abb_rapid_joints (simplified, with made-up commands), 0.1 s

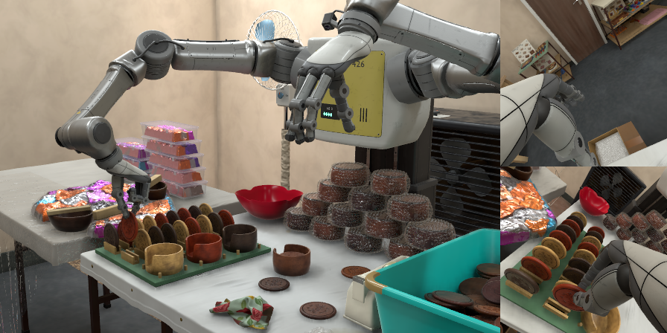R joints 88 48 -123 61 -43 87 16, 606 -298 135, 5 -1 -100, -100 8 -5, 0, tips 17 41 134, 18 59 135, 7 47 74, -11 43 65. L joints 65 71 -40 106 68 -83 45, 699 364 425, 0 0 -100, -100 0 0, 104, tips 9 10 133, 25 -112 135, 6 -113 135, -11 -113 131. Torso joints 735. Base. Camera 1421 923 560, -70 -69 -21, -70 71 0
T_ROB_R: MoveAbsJ [88.3,47.7,-122.7,60.6,-43.2,86.5,16.3], v10, fine, tool0;
T_ROB_R: g_MoveTo 0.0;
T_ROB_R: Set_thumb [17.0,40.9,133.6];
T_ROB_R: Set_index [17.5,59.3,134.9];
T_ROB_R: Set_middle [6.9,47.3,73.8];
T_ROB_R: Set_ring [-10.7,43.5,65.4];
T_ROB_L: MoveAbsJ [64.5,71.3,-39.6,105.7,68.4,-83.4,45.4], v10, fine, tool0;
T_ROB_L: g_MoveTo 103.7;
T_ROB_L: Set_thumb [8.8,10.0,133.1];
T_ROB_L: Set_index [24.9,-112.4,134.9];
T_ROB_L: Set_middle [6.5,-112.6,135.3];
T_ROB_L: Set_ring [-11.3,-113.2,131.3];
Set_torso [734.6];
Set_base [0.0,0.0,0.0];

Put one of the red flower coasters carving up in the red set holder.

T_ROB_R: MoveAbsJ [95.0,54.8,-123.1,78.0,-47.9,75.6,25.2], v800, fine, tool0;
T_ROB_R: g_MoveTo 0.6;
T_ROB_R: Set_thumb [18.0,52.9,129.6];
T_ROB_R: Set_index [19.4,47.7,130.5];
T_ROB_R: Set_middle [6.9,47.3,71.5];
T_ROB_R: Set_ring [-10.7,44.5,63.3];
T_ROB_L: MoveAbsJ [64.6,71.4,-39.5,105.6,68.5,-83.5,45.4], v10, fine, tool0;
Set_base [-0.1,0.0,0.0];
